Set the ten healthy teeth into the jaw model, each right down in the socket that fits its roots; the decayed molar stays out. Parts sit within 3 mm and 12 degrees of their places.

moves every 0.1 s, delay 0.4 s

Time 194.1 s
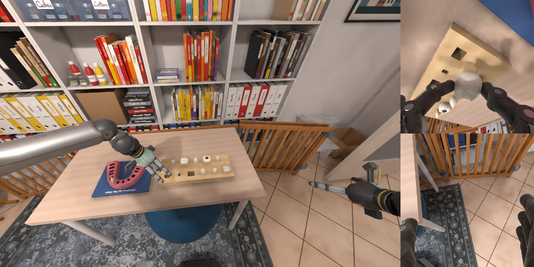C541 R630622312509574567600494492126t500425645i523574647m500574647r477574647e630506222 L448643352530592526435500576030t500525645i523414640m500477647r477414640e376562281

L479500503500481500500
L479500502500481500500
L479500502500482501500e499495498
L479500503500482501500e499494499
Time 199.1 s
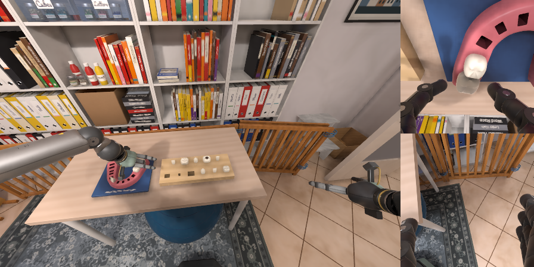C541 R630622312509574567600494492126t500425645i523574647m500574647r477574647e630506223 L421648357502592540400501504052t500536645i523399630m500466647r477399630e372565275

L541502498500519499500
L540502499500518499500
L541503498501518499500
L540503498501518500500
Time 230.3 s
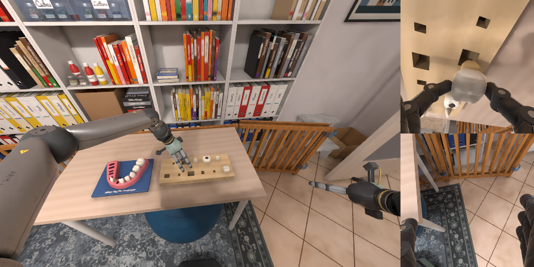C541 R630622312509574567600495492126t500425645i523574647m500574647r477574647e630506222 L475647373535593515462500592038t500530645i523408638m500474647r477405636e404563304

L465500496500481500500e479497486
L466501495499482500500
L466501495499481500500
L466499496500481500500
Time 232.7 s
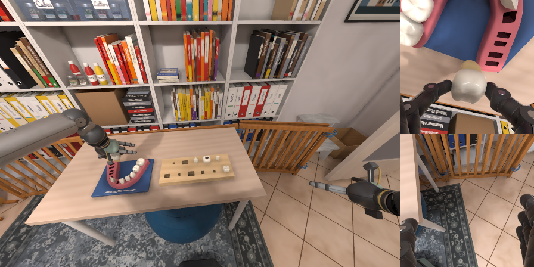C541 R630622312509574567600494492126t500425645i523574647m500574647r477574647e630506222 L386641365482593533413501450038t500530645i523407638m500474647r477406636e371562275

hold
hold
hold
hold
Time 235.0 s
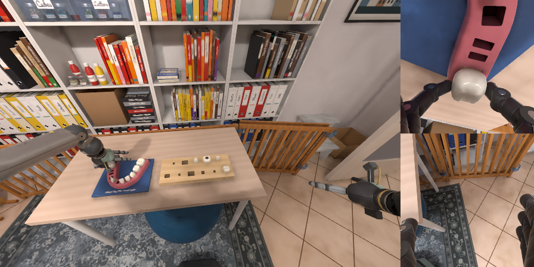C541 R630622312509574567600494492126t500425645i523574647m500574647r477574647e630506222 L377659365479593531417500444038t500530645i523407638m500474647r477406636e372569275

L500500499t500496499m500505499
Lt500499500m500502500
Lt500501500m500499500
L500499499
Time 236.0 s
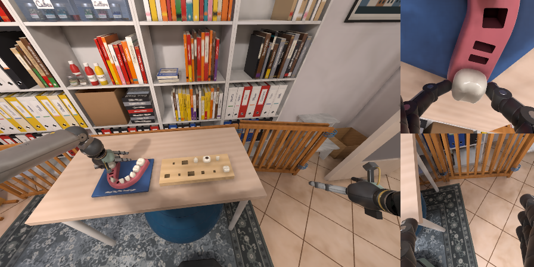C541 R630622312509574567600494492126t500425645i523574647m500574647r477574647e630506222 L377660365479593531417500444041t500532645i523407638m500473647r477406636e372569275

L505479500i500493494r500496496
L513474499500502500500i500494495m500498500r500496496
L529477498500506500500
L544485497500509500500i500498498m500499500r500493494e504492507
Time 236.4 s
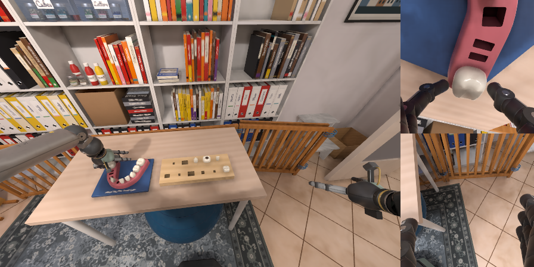C541 R630622312509574567600494492126t500425645i523574647m500574647r477574647e630506222 L377657365479593531417500444054t500538645i523405636m500466647r477403634e372568275

L552494497500514500500e504493508
L552499497501517500500i500499499r500496496
L549501497501518499500i500497497
L550501497501519499500
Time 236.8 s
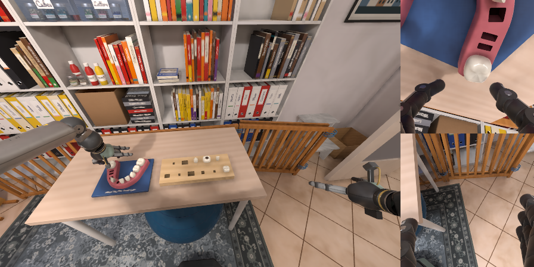C541 R630622312510574567600494492126t500425645i523574647m500574647r477574647e631506223 L386647364481593533414501449058t500539645i523398630m500463647r477403634e372564276

L549502497501519499500i500497497
L550502498501519499500
L549502498501518499500e510499513
L549501497501518499500
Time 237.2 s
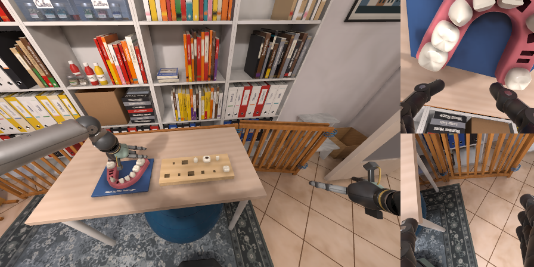C541 R630622312509574567600494492126t500425645i523574647m500574647r477574647e630506222 L409646363490592537404501472058t500539645i523399631m500463647r477398630e374564279

L549501497501519499500
L549502497501519499500
L549502498501518499500
L549501498501518500500e520499519
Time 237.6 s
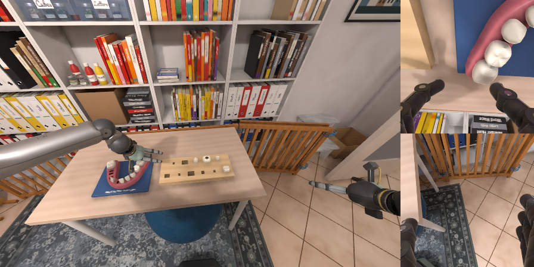C541 R630622312509574567600494492126t500425645i523574647m500574647r477574647e630506222 L431647363502592540400502499058t500539645i523400631m500463647r477398629e379565285

L549501497501519499500e520497518
L549501497501519499500
L549502498501518499500
L549501498501518499500
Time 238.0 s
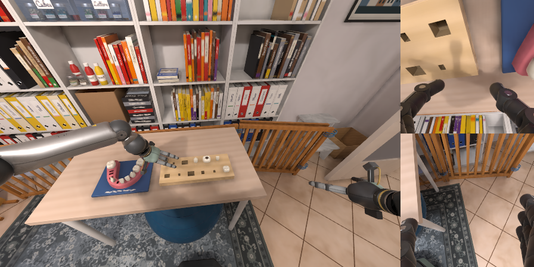C541 R630622312509574567600494492126t500425645i523574647m500574647r477574647e630506222 L452647362513591539404502527058t500539645i523400631m500463647r477398629e387566292

L550501498502519499500
L548501498502519499500
L548501498501518499500
L549501497501518499500e534498516
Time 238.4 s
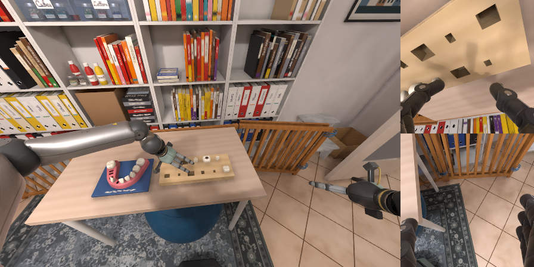C541 R630622312509574567600494492126t500425645i523574647m500574647r477574647e630506222 L474648361524591535415502553058t500539645i523400631m500463647r477398629e397567300

L550502497501519499500e538497516
L548501498501518499500e538496514
L548501498501518499500
L549501498502518499500
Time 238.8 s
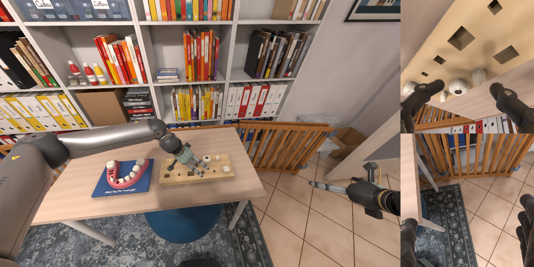C541 R630622312509574567600494492126t500425645i523574647m500574647r477574647e630506222 L496648361533590528433502574058t500539645i523400631m500463647r477398629e410568307

L551502498501515500500
L548503497501510500500
L538507497501506499500
L524510498
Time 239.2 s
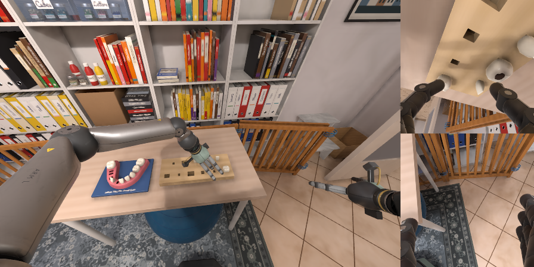C541 R630622312509574567600494492126t500425645i523574647m500574647r477574647e630506222 L518649360541589519456501590058t500539645i523400631m500463647r477398629e428568312

L510506499
L502502499
hold
hold
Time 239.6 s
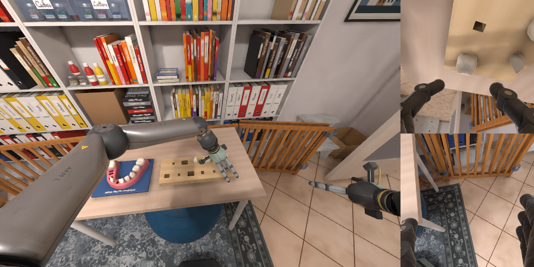C541 R629622312509574567600495492126t500425645i523574647m500574647r477574647e629506222 L536651359543589514469500595058t500539645i523400631m500463647r477398629e443570313

hold
hold
hold
L498501499
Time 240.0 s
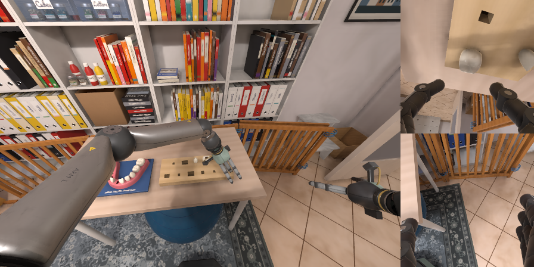C541 R629622312509574567600494492126t500425645i523574647m500574647r477574647e630506222 L539652359543589514469500595058t500539645i523400631m500463647r477398629e444570313

hold
hold
hold
L499507499t500496500i500498498m500504500
L499515500t500495500m500505500
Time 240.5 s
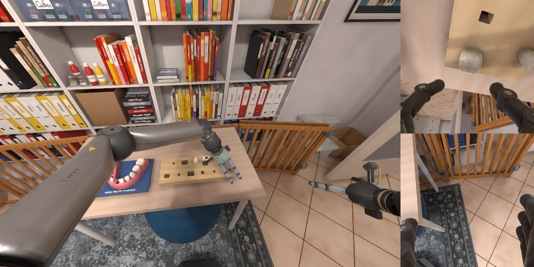C541 R629622312509574567600494492126t500425645i523574647m500574647r477574647e630506222 L538652359543589514469500595058t500539645i523400631m500463647r477398629e444570313

L499520500m500505500
L500519500t500495500m500505500
L500516499t500494500m500505500
L499512499t500494500m500505500
L499508499t500494500m500505500
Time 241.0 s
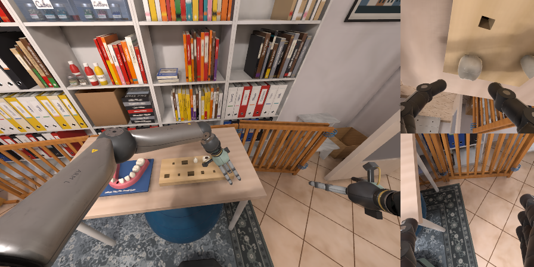C541 R629622312509574567600494492126t500425645i523574647m500574647r477574647e630506222 L538657360543589514469500595051t500535645i523400632m500467647r477398629e445573313

L499505499t500494499m500505500
Lt500494499m500505500
Lt500494500m500505500
Lt500499500m500505500
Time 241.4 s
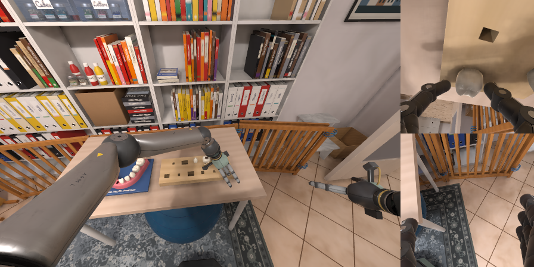C541 R629622312509574567600494492126t500425645i523574647m500574647r477574647e630506222 L538663359543589514469500595039t500529646i523400632m500472647r477398629e446576312

Lt500498499m500503499
Lt500495498i500499499m500507497r500503503
Li500502502m500506498r500505504
Li500503503m500507498r500506505
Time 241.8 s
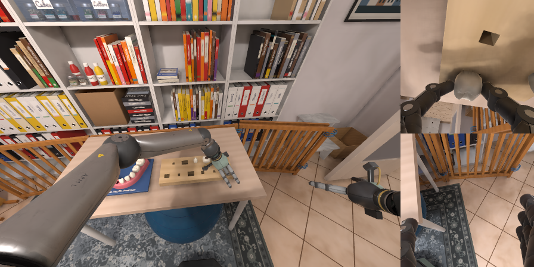C541 R629622312509574567600494492126t500425645i523574647m500574647r477574647e630506222 L538663360543589514469500595031t500526646i523400632m500476647r477398629e446576312

L499496499t500495499i500503503r500506505
L499489499i500503502r500506505
L498476499r500507505
L495466499500499500500i500502502
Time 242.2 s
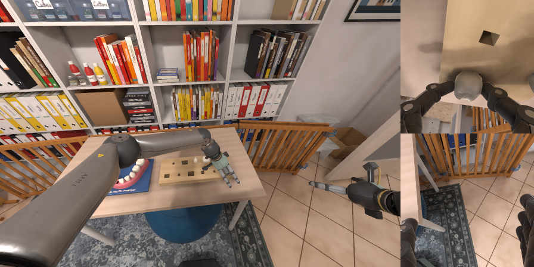C541 R629622312509574567600494492126t500425645i523574647m500574647r477574647e630506222 L538663360543589514469500595030t500525645i523403634m500477646r477402633e446576312

L484460499500496501500i500504503r500504502e483473504
L471462498500492501500r500504502e469474501
L460474497500488500500i500502501e460484498
L451486497499484499500e454494494
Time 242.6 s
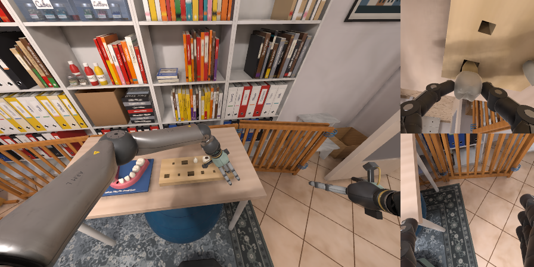C541 R629622312509574567600494492126t500425645i523574647m500574647r477574647e629506222 L538654359543589515469500595030t500525645i523406636m500477646r477409638e443571313

L449496497499482500500e456499491
L448499497500481500500i500502501e458500489
L449501496500481500500i500503502e462497488
L449500496500481500500e463498486
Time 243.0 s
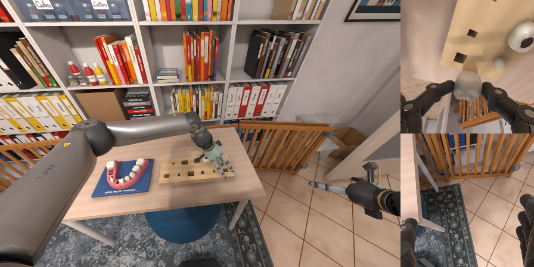C541 R629622312509574567600495492126t500425645i523574647m500574647r477574647e630506222 L522642359540589522453500588030t500525645i523410639m500477646r477413640e427565312

L449500497500481501500e465499485
L449501497499482501500e469497485
L450501497500482500500
L448501497500481500500
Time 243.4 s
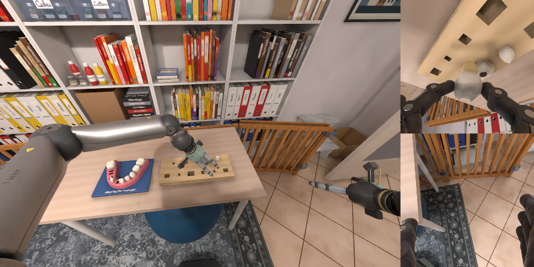C541 R630622312509574567600495492126t500425645i523574647m500574647r477574647e630506222 L500641358532589532429500571030t500525645i523412640m500477646r477413640e409565306

L449500497500481500500
L450500497500481500500
L449500497500481501500
L449500497500481501500e478493482
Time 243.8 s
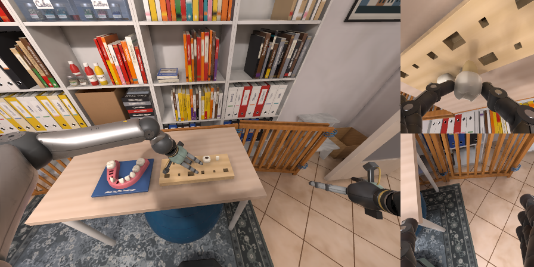C541 R630622312509574567600495492126t500425645i523574647m500574647r477574647e630506222 L477641357522589540412500548030t500525645i523412640m500477646r477413640e395565299

L450501497500482500500e480493481
L450501497500482500500e482495481
L448500497500481501500e483495482
L450500497500481501500
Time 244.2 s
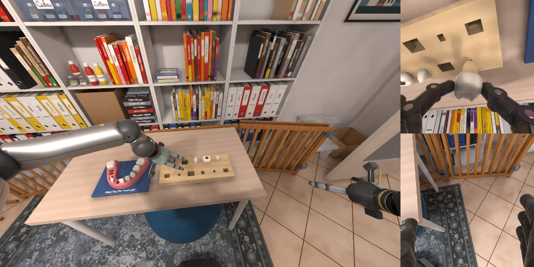C541 R630622312509574567600495492126t500425645i523574647m500574647r477574647e630506222 L455641356510589545402500521030t500525645i523412640m500477646r477413640e384564290

L450501497500481500500
L449501498500481500500
L450500498500482500500
L450500498500482500500
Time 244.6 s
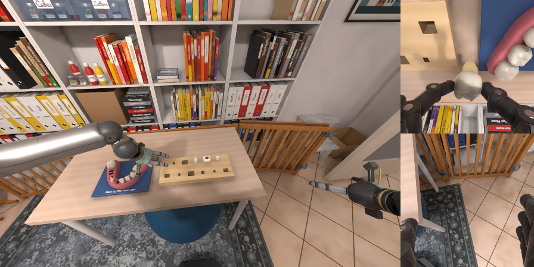C541 R630622312509574567600494492126t500425645i523574647m500574647r477574647e630506222 L433641356497589546400500494030t500525645i523412640m500477646r477413640e376563282

L450500498500481501500
L448500498500482501500e493495488
L449501498500485500500e490494485
L450502497500489500500e492495484
